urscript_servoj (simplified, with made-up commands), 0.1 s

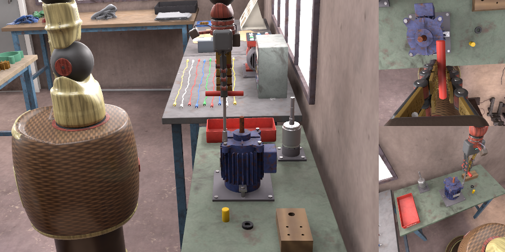R joints 23 -5 28 103 0 54 -8, 460 -182 351, 0 0 -100, -26 -96 0, 13. Torso joints 258. Base. Camera 153 -1464 796, 14 91 -39, 98 -18 -5
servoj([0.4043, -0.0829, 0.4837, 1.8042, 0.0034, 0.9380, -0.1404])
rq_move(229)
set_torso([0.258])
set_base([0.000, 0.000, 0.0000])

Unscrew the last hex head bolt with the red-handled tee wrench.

servoj([0.4053, -0.0853, 0.4834, 1.8064, 0.0057, 0.9382, 0.3545])
rq_move(254)
set_base([0.000, 0.000, 0.0001])
